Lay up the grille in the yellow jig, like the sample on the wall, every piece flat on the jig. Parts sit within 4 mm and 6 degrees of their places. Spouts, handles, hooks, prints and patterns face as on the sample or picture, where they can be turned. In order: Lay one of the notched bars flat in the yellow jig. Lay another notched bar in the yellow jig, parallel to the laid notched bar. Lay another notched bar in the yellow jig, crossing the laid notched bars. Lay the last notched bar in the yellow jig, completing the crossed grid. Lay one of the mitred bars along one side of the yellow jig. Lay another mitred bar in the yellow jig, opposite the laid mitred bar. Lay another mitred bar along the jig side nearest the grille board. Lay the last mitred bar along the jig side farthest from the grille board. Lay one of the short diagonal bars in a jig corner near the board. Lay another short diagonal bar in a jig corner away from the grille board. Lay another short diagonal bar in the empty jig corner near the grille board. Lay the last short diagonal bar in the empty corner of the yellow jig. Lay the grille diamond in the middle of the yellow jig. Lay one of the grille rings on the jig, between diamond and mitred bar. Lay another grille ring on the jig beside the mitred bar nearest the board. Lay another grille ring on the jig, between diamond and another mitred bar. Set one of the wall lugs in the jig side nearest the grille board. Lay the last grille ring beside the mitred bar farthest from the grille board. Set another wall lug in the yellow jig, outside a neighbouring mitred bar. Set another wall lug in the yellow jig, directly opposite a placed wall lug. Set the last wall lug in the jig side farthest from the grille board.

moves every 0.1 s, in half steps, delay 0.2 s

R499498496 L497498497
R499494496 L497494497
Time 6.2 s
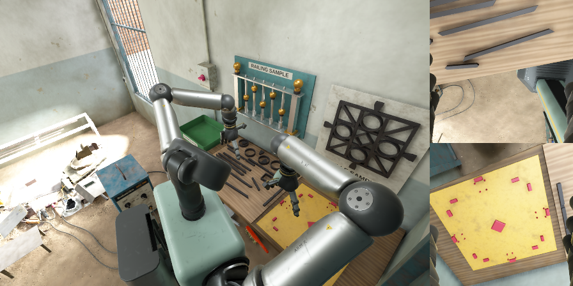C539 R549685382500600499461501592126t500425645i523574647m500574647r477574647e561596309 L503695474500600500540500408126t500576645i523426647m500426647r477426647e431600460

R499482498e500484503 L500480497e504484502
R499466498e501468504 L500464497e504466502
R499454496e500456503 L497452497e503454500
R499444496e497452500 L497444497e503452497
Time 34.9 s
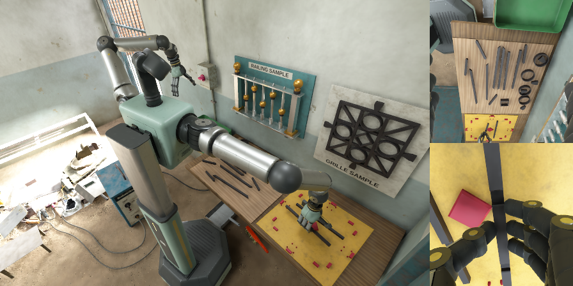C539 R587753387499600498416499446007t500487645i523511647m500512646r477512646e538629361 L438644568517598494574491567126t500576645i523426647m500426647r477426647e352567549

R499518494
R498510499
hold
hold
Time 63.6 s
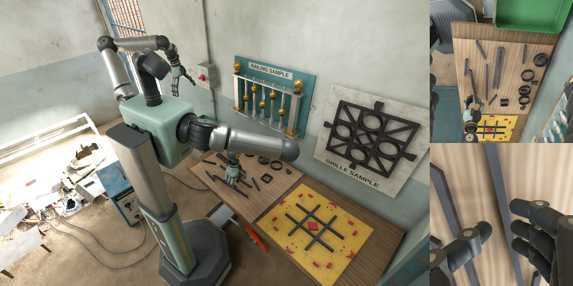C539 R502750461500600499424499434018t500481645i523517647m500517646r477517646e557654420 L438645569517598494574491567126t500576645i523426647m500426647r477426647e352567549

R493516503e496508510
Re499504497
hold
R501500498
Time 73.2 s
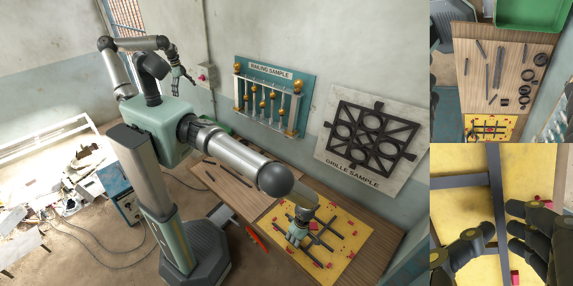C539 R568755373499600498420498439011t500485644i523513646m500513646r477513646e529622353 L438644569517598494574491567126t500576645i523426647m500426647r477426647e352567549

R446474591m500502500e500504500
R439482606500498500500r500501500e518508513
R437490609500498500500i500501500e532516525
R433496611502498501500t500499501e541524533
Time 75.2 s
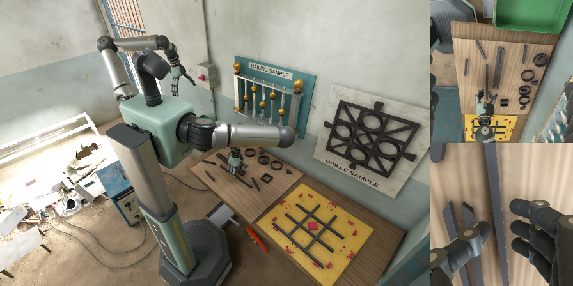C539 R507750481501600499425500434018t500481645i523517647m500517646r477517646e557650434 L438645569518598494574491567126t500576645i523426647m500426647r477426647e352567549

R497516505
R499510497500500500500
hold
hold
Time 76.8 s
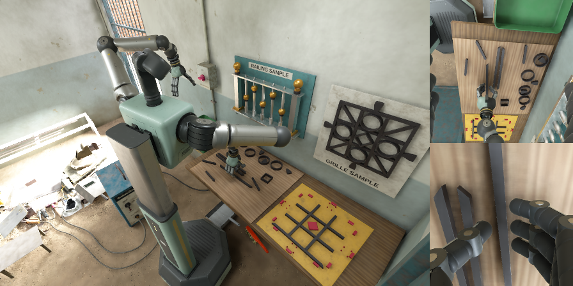C539 R505754485500600499426500433018t500481645i523517647m500517646r477517646e555653440 L438644569518598494574491567126t500576645i523426647m500426647r477426647e352567549

R498520499
R501516498
R501510498
R498504499
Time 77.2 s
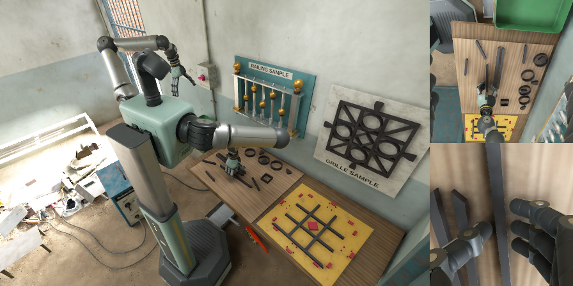C539 R505759485500600499426499433018t500481645i523517647m500517646r477517646e554656440 L438644569518598494574491567126t500576645i523426647m500426647r477426647e352567549

hold
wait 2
R499500497t500504500i500496500m500497500r500497500
R501502498t500506500i500495500m500496500r500496500
Ri500495500m500496500r500496500
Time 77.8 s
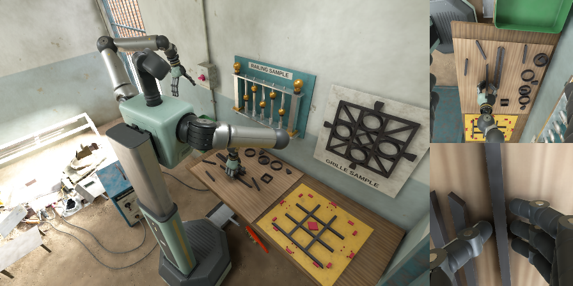C539 R505760485500600499426500433018t500481645i523517647m500517646r477517646e554656440 L438644569518598494574491567126t500576645i523426647m500426647r477426647e352567549

Rt500506500i500495500m500496500r500495500
R498502496t500506499i500495500m500495500r500495500
Rt500501499i500499500r500499500
Rt500505498i500498499m500499499r500499499
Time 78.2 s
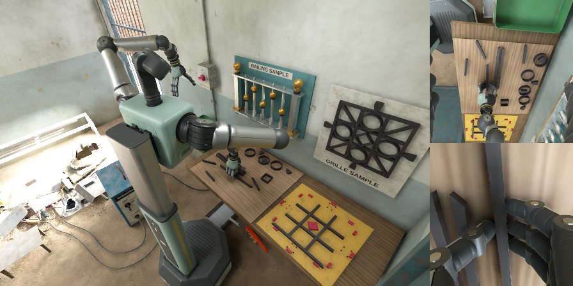C539 R505760485501600499426500433010t500485646i523513647m500513646r477513647e554656440 L438644569518598494574491567126t500576645i523426647m500426647r477426647e352567549

Rt500510496i500496498m500497498r500497498
Rt500516493i500493497m500495497r500494497
Rt500516493r500493498
R498494496i500493497m500494498
R498484496t500514494
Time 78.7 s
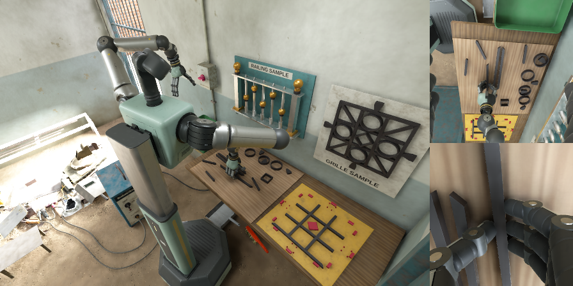C539 R505760485501600499426500433007t500487645i523511647m500512646r477512646e554656440 L438645569518598494574491567126t500576645i523426647m500426647r477426647e352567549

R499472497r500493497
R504464498r500492497
R521462485
R543466473
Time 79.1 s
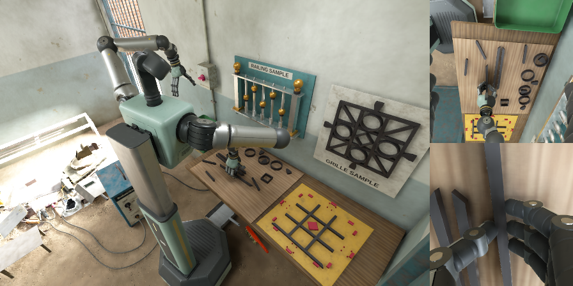C539 R505756485500600499426500433007t500487645i523511647m500512646r477512647e554655440 L438644569518598494574491567126t500576645i523426647m500426647r477426647e352567549

R566474458
R584480448e519460408
R591488444500502500500e512462404
R593492445e506466407
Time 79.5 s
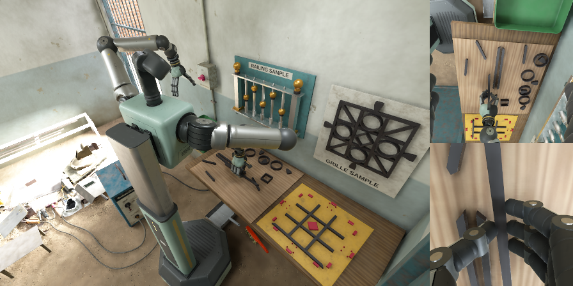C539 R516750478500600499425499433007t500487645i523512647m500512646r477512647e558649429 L438644569518598493574491567126t500576645i523426647m500426647r477426647e351567549

R591496444
R591496444501502498500
R591498444
R591498444
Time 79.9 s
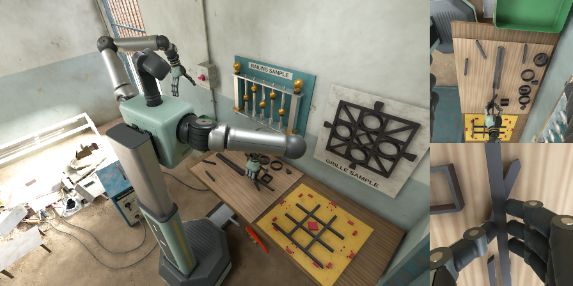C539 R536750466500600499425499434007t500487645i523512647m500512646r477512647e559642409 L438644569518598494574491567126t500576645i523426647m500426647r477426647e352567549

R590496445500502500500
R590496445
R590496445
R590496445499502497500
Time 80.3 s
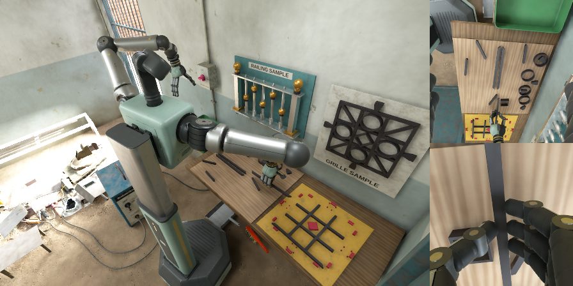C539 R556750454500600499424499435007t500487645i523512647m500512646r477512647e556638394 L438644569518598494574491567126t500576645i523426647m500426647r477426647e352567549

R590496445
R590498445
R591496444500502500500
R590496445e502494504
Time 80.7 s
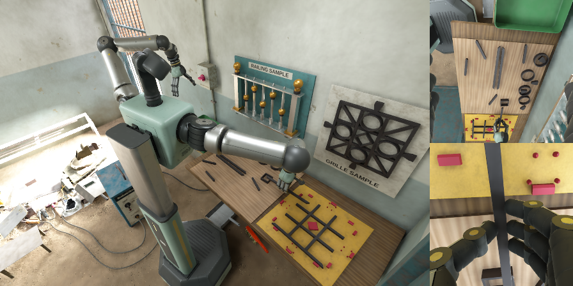C539 R576750442500600499423499436007t500487645i523512647m500512646r477512647e554636386 L438644569518598494574491567126t500576645i523426647m500426647r477426647e352567549

R588496446e506494513
R589496447499502497500
R590498445
R589502444
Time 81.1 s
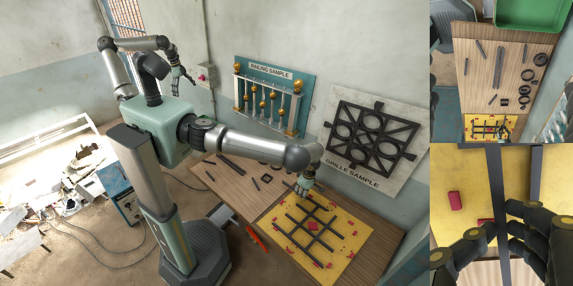C539 R596750430499600499422499437007t500487645i523512647m500512646r477512647e554635386 L438644569517598494574491567126t500576645i523426647m500426647r477426647e352567549

R584504448500502500500
R573508454
R558512463
R537516474
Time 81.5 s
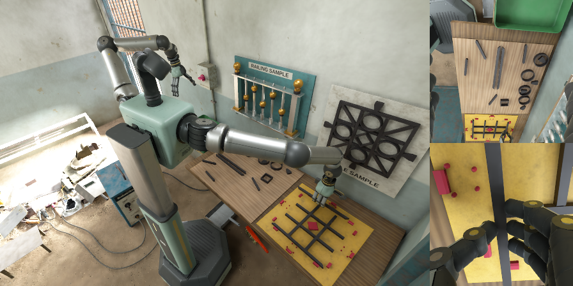C539 R615751419499600499422498438007t500487645i523512647m500512646r477512647e557638394 L438644569518598494574491567126t500576645i523426647m500426647r477426647e352567549

R518518486
R504518493
R497510498t500512495i500492497m500493497r500492496
hold
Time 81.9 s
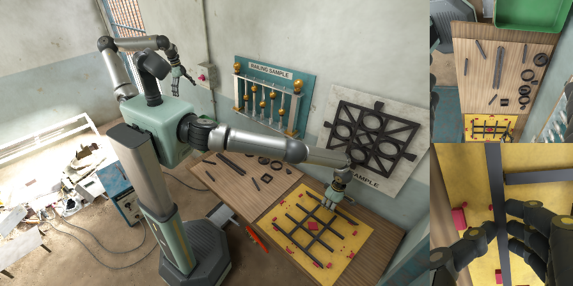C539 R623756414499600499422498438007t500487645i523512647m500512646r477512647e558644405 L438644569517598494574491567126t500576645i523426647m500426647r477426647e351567549

hold
hold
hold
hold
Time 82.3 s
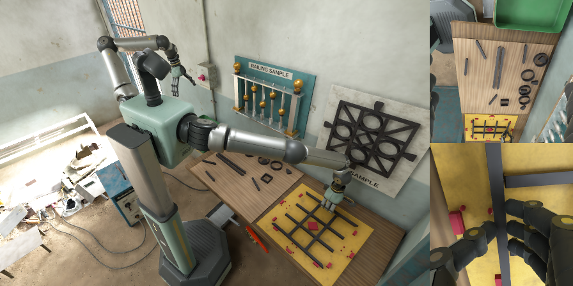C539 R623757414500600498421499438007t500487645i523512647m500512646r477512646e558646406 L438644569517598494574491567126t500576645i523426647m500426647r477426647e351567549

R497494501
R494492501
hold
hold
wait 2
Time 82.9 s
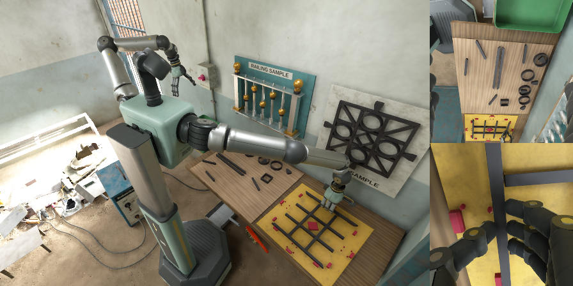C539 R623757414500600498421499438007t500487645i523512647m500512646r477512646e558645405 L438644569517598494574491567126t500576645i523426647m500426647r477426647e351567549

R496496502
R496498502498502499500
R497502501
R497506501
R497506498
R494504499
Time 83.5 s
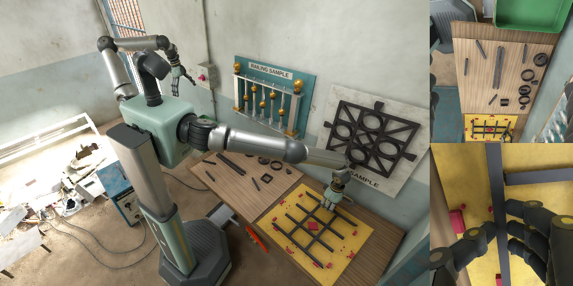C539 R623757415500600498421499439007t500487645i523512647m500512646r477512646e558646406 L438644569517598494574491567126t500576645i523426647m500426647r477426647e351567549

R496502500
R497502501
R497504501
R497506501
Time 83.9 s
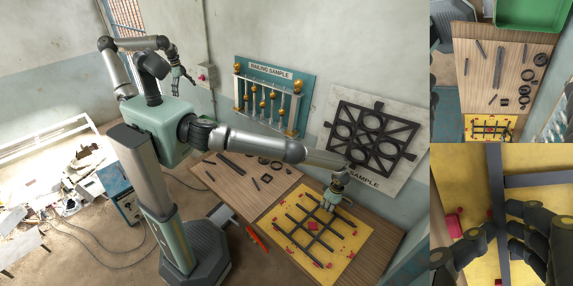C539 R622760415500600498421498439007t500487645i523512647m500512646r477512646e558647407 L438644569517598494574491567126t500576645i523426647m500426647r477426647e351567549

hold
hold
R497496501
hold
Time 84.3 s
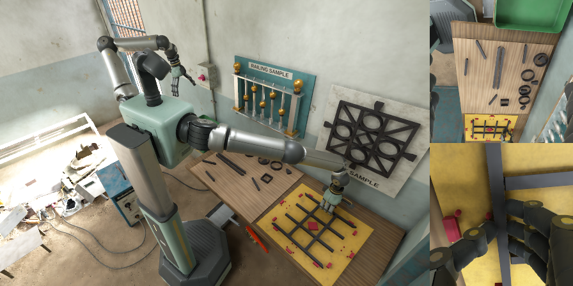C539 R622761415500600498421498439007t500487645i523512647m500512646r477512646e558649408 L438644569518598494574491567126t500576645i523426647m500426647r477426647e352567549

hold
hold
hold
hold
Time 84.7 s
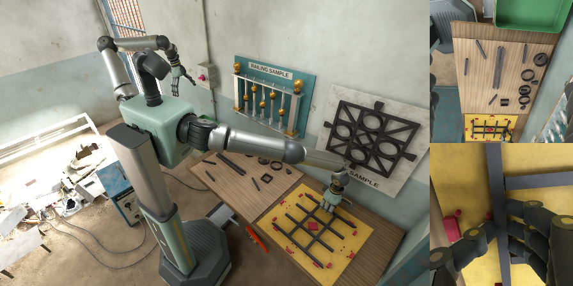C539 R622761415500600498421498439007t500487645i523512647m500512646r477512646e558649408 L438644569517598494574491567126t500576645i523426647m500426647r477426647e352567549

Rt500507498i500495498m500496499r500496499
R497494501t500501500i500499500m500499500r500499500
R497490501t500499500i500501500m500501500r500501500
R497484501
R498472499t500499499i500501499m500501499r500501499
R494464501
R477460514t500496500i500504500m500504500r500504500
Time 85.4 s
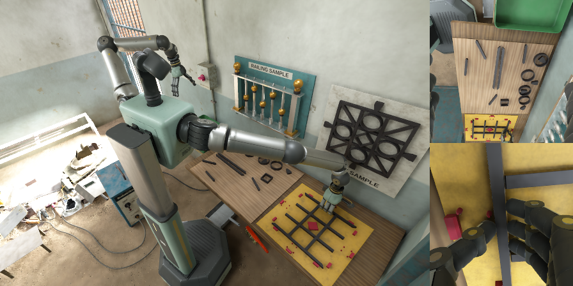C539 R622760415500600498421498439010t500486645i523513647m500514647r477514646e558647407 L438644569517598494574491567126t500576645i523426647m500426647r477426647e352567549

R459460531t500496500m500503501r500503501
R435466551
R417474569
R407482578m500501500
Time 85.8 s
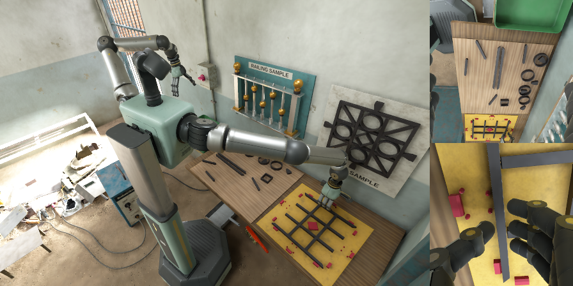C539 R619752418500600498421499439014t500483645i523516647m500516646r477516646e558640399 L438644569517598494574491567126t500576645i523426647m500426647r477426647e352567549

R401490584502498501500
R401494584
R401496584
R402498583e509502527
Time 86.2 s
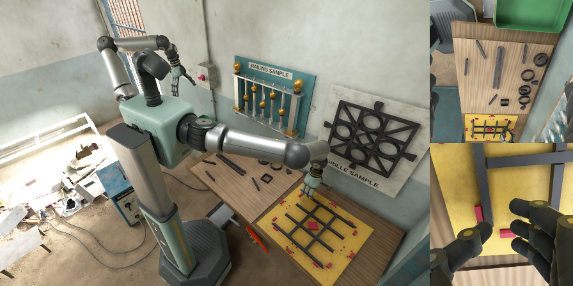C539 R600749434501600498421499439017t500482645i523517647m500517647r477517647e556636391 L438644569517598494574491567126t500576645i523426647m500426647r477426647e352567549

R402498583
R404498582
R402498583
R403498581
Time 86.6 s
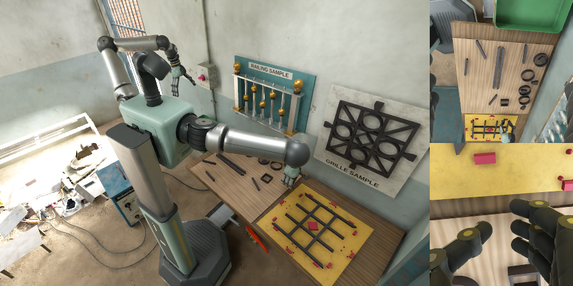C539 R580748452501600498421499438018t500482645i523517647m500517647r477517647e557637395 L438644569517598494574491567126t500576645i523426647m500426647r477426647e352567549

R402498583500498500500
R403498581e509514584
R402498583
R404498582
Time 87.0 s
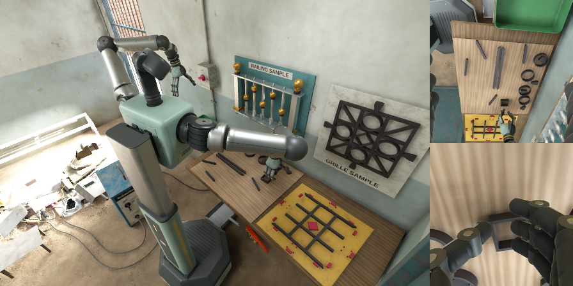C539 R559748470501600498422500438018t500482645i523517647m500517647r477517647e559641407 L438644569517598494574491567126t500576645i523426647m500426647r477426647e352567549

R403498581
R403498581
R403500581501498503500
R403500581e471504614
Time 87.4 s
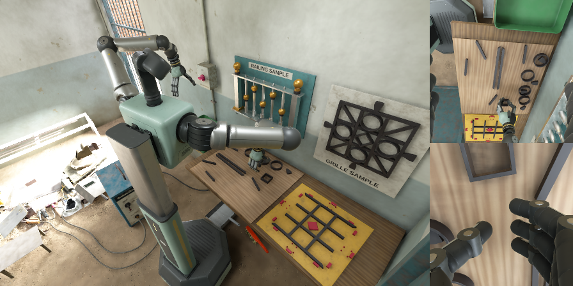C539 R538748489501600499422500438018t500482645i523517647m500517647r477517647e559645427 L438644569517598494574491567126t500576645i523426647m500426647r477426647e352567549

R408502577e465492617
R417504573
R427510561
R444512545
